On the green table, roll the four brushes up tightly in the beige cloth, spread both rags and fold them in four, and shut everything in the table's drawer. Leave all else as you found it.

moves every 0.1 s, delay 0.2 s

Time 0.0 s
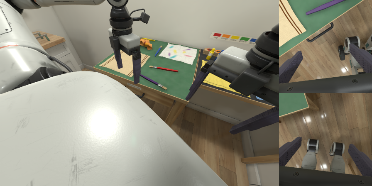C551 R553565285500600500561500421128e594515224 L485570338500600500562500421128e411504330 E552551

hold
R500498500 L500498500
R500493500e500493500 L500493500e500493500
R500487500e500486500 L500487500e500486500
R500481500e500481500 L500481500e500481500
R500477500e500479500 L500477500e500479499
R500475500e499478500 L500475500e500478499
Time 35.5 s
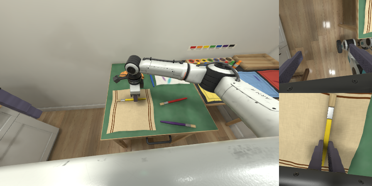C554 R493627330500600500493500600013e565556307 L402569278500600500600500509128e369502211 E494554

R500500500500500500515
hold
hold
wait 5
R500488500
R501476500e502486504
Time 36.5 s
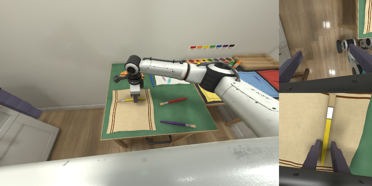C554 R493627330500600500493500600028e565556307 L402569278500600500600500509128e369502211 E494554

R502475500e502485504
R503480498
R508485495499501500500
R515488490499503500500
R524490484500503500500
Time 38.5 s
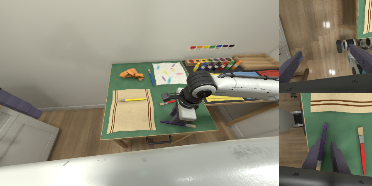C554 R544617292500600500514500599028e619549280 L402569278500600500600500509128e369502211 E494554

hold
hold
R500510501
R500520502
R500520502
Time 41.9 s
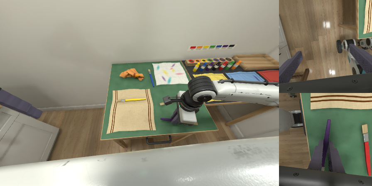C554 R543618293500600500514500599013e617551282 L402569278500600500600500509128e369502211 E494554

R471489517500496500500
R466490519500497500500
R462491521500497500500
R459493523500496501500
R459494523500496501500
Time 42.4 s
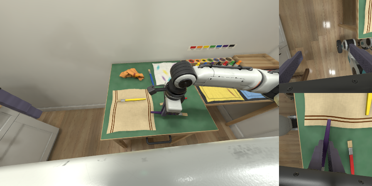C554 R526612303501600500507500600013e600550297 L402569278500600500600500509128e369502211 E494554

R460496522501497501500
R462498520501497500500
R465500519501497500500
R467502518501497501500
R469506517501497501500
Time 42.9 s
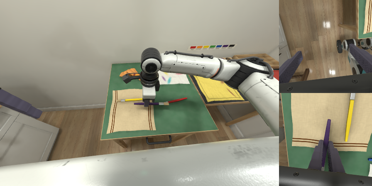C554 R506611314501600499501501600013e582550305 L402569278500600500600500509128e369502211 E494554

R469508517501497501500
R468510517501498501500
R468512517501498500500
R468515517501497500500
R471515515
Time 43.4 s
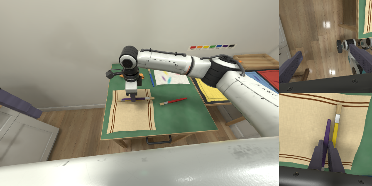C554 R487615324500600500495500600013e560551309 L402569278500600500600500509128e369502211 E494554

R483510509501499501500
R494503504
hold
hold
R500505500
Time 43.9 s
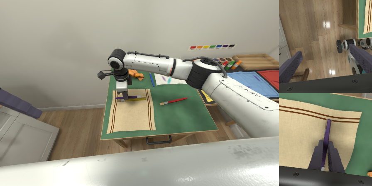C554 R479620329500600500493499600013e551552308 L402569278500600500600500509128e369502211 E494554

R500510500
R500510500
R500508500e499500500
R501506500
R500505500
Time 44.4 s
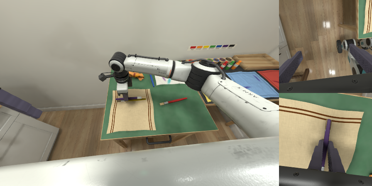C554 R479624329500600500493500600013e551554307 L402569278500600500600500509128e369502211 E494554

R500504500
R500502500
hold
hold
hold
R500500500499500500515
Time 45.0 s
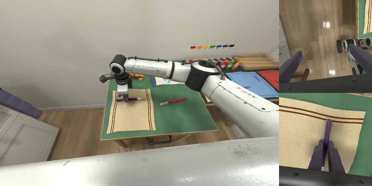C554 R479625329500600500493500600013e551554307 L402569278500600500600500509128e369502211 E494554

hold
hold
hold
hold
hold
hold
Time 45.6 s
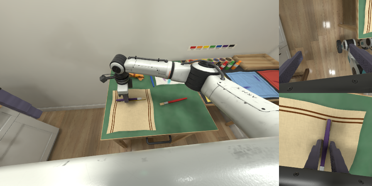C554 R479625329500600500493500600028e551554307 L402569278500600500600500509128e369502211 E494554

hold
R500490500
R501481500
R501480501
R501483501500498499500
R503486503500492499500
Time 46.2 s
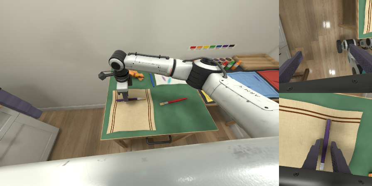C554 R479619329500600500493500600028e551552308 L402569278500600500600500509128e369502211 E494554

R505490505500485500500
R510492509500482500500
R513492512500482500500
R516493515500482500500
R519493518500482500500
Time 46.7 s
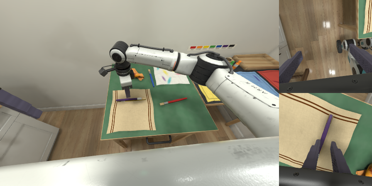C554 R483613333500600500467500595028e554548309 L402569278500600500600500509128e369502211 E494554

R521494520500482500500
R522495521500482500500
R522496521500482500500
R521497520500481500500
R521498520500481500500
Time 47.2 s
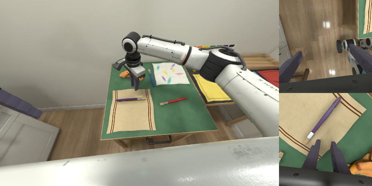C554 R494610343500600500437500577028e562545310 L402569278500600500600500509128e369502211 E494554

R519498519500482500500
R518499518501483500500e507494501
R517501517501483500500e508494500
R516503516500483500500
R516503516500483500500
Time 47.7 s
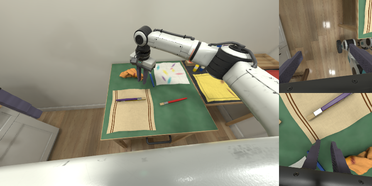C554 R505609354500600500414500551028e566542310 L402569278500600500600500509128e369502211 E494554

R516504517500484500500
R516505517501484500500
R515507516501483500500
R516508517500483500500
R515509517500483500500
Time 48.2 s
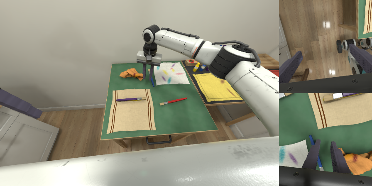C554 R514612363500600500402500522028e567543310 L402569278500600500600500509128e369502211 E494554

R514509516500483500500
R515510516501484500500
R514511515501485500500
R509507510500490500500
hold
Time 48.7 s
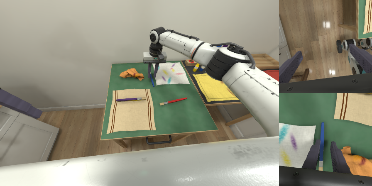C554 R522618372500600500400500490028e565544310 L402569278500600500600500509128e369502211 E494554

hold
hold
R501510500
R500519500
R500520499
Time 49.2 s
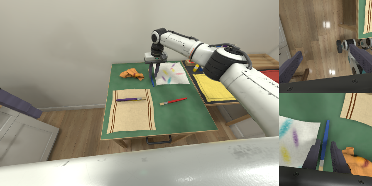C554 R523620373500600500401500487028e563545310 L402569278500600500600500509128e369502211 E494554

R500516500
R500511500
R500507500
R500505500
R500503500
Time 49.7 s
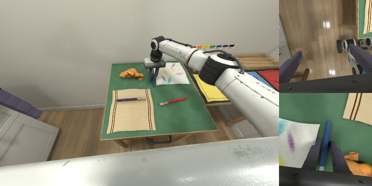C554 R523627373500600500401500487028e562549309 L402569278500600500600500509128e369502211 E494554

R500502500
hold
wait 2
R500499500500500500496
hold
hold
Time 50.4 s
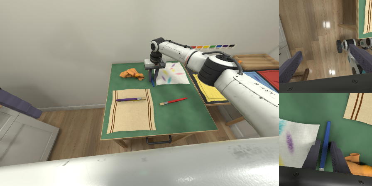C554 R523628373500600500401500487028e561549309 L402569278500600500600500509128e369502211 E494554

hold
R500500500500500500496
hold
R500500500500500500496
hold
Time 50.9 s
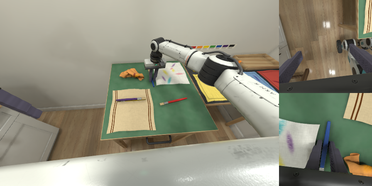C554 R523628373500600500401500487020e561549309 L402569278500600500600500509128e369502211 E494554

R500500500500500500496
hold
R500500500500500500496
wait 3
R500490499
R499481499
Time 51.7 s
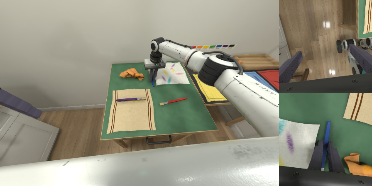C554 R523628373500600500401500487013e561549309 L402569278500600500600500509128e369502211 E494554

R499479499
R498482497500501500500e506489502
R497484495500507500500e507489502
R495486492500515500500
R492487488500518500500
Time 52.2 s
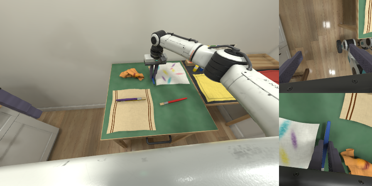C554 R522618371500600500400500492013e565544310 L402569278500600500600500509128e369502211 E494554

R488488484500518500500
R486489482499517500500
R484490479499517500500
R482491477500518500500
R481492476500518500500
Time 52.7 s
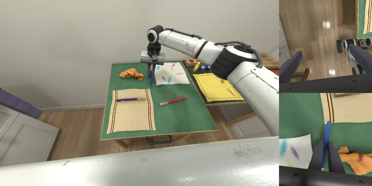C554 R515612362500600500403500526013e569542310 L402569278500600500600500509128e369502211 E494554

R481493475499518500500
R481495475499518500500
R481496477499518500500
R482498478499518500500e494498501
R482500478500518500500
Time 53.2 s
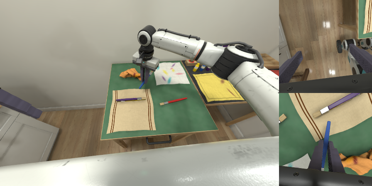C554 R505608349500600500418500557013e569543310 L402569278500600500600500509128e369502211 E494554

R481501478500517500500
R480503477499517500500
R478505476499517500500
R477506476500517500500
R478507477500517500500
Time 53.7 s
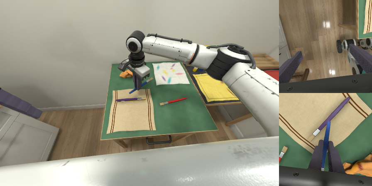C554 R494609336500600500441500581013e564545310 L402569278500600500600500509128e369502211 E494554

R479508477500517501500
R480509479500517501500
R483510482500517500500
R486511484499518500500
R490511489500518500500
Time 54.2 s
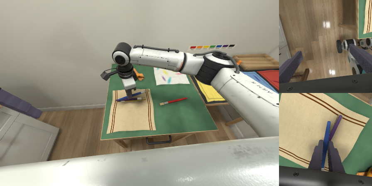C554 R483614324500600500471500596013e556549309 L402569278500600500600500509128e369502211 E494554

R494511494500516500500
R497514497500509500500
R499517499500503500500
R500517500
R500516500e500504499
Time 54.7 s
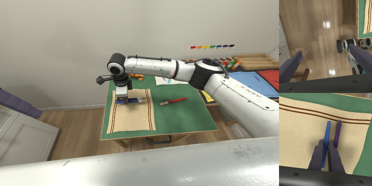C554 R479620321500600500493500600013e553553308 L402569278500600500600500509128e369502211 E494554

R500512500
R500507500
R500504501
R500503500
hold
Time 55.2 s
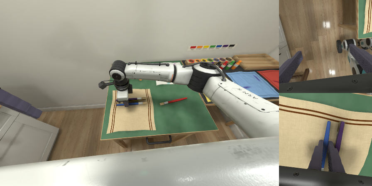C554 R479627321500600500493500600013e553556307 L402569278500600500600500509128e369502211 E494554

hold
hold
R500500500500500500510
R500500500500500500508
hold
hold
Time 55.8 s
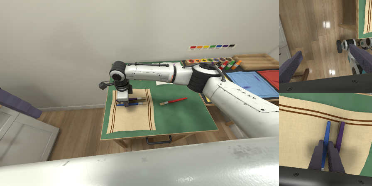C554 R479628321500600500493500600023e553556307 L402569278500600500600500509128e369502211 E494554

hold
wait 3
R500494500
R500487500
R500485501
R500487501
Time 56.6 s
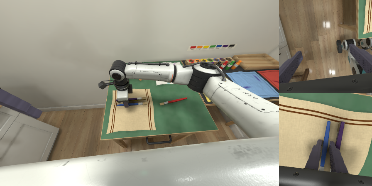C554 R479625321500600500493500600021e553555307 L402569278500600500600500509128e369502211 E494554

R500492500
hold
hold
hold
R506492501500500500509
R512484501
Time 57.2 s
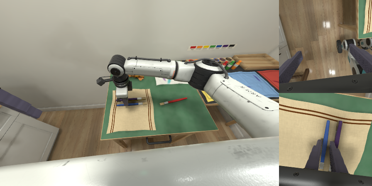C554 R479621321500600500493500600021e553553308 L402569278500600500600500509128e369502211 E494554

R516483502
R519487502
R524490502500499500500
R530493502500498500500
R536494503500497500500
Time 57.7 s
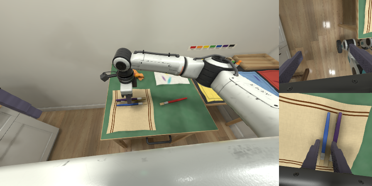C554 R487614322500600500492500600030e563550309 L402569278500600500600500509128e369502211 E494554

R541495505499497499500
R545496505499497499500e539493493
R547496505500497500500
R547497505500497500500
R545499504499497500500
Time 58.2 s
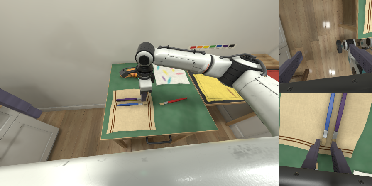C554 R509611324500600500487500599030e585548305 L402569278500600500600500509128e369502211 E494554

R543501504499497499500
R543502504500497499500
R543504504500497499500
R542507505500497500500
R542509505500497500500
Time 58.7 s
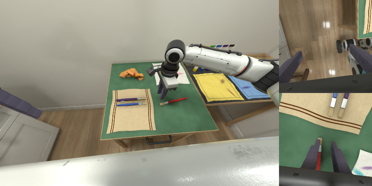C554 R534611326500600500481500598030e605546295 L402569278500600500600500509128e369502211 E494554

R542510504e525495478
R542512504500498499500e523494478
R540512505500497500500
R525508503500498500500
hold
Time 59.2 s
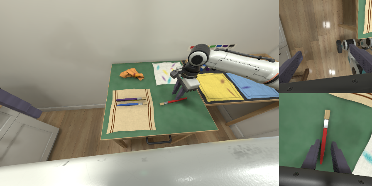C554 R558617329500600500476500597030e619545282 L402569278500600500600500509128e369502211 E494554

hold
hold
hold
hold
R500510499
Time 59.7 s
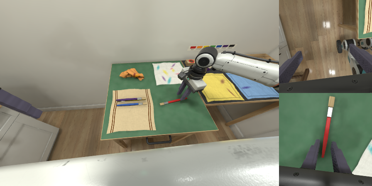C554 R562618329500600500475500597030e619545281 L402569278500600500600500509128e369502211 E494554

R499519499
R499520500
R500515501500501500500
R500511500
R500508500
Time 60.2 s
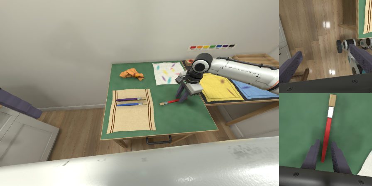C554 R562626329500600500476500597030e619548281 L402569278500600500600500509128e369502211 E494554

R500505500
R500503500
hold
hold
hold
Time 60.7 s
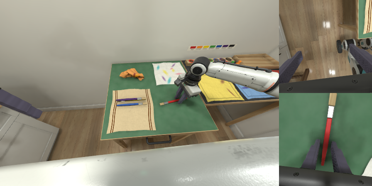C554 R561628329500600500476500597030e618549281 L402569278500600500600500509128e369502211 E494554

R500500500500500500496
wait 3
R500500500500500500496
hold
R500500500500500500496
hold
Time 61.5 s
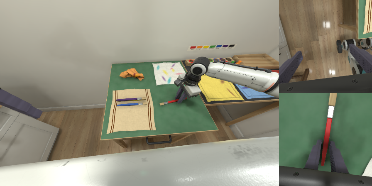C554 R561628329500600500476500597022e618549281 L402569278500600500600500509128e369502211 E494554

R500500500500500500496
hold
R500500500500500500496
hold
R500500500500500500496
hold
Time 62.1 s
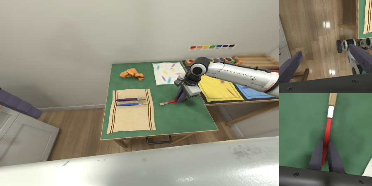C554 R561628329500600500476500597013e618549281 L402569278500600500600500509128e369502211 E494554

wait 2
R500490500
R499480499
R498479499
R497481499
R491484499500501500500
R483486498500502500500
